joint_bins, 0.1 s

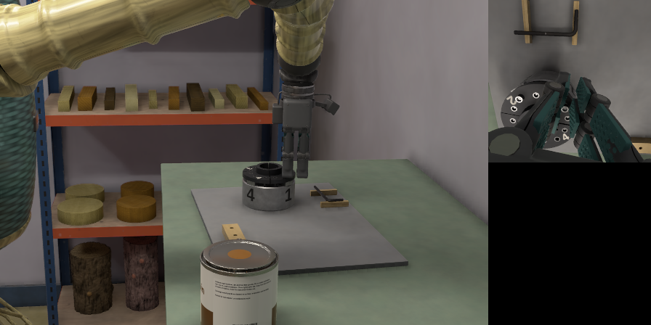R joints 112 21 62 103 107 67 -91, 697 36 96, 0 0 -100, -26 -97 0, 12. Torso joints 777. Base. Camera 300 -1291 517, 21 94 -29, 98 -21 2

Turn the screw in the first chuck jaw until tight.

127 129 130 128 128 128 115 28 128 128 128 128
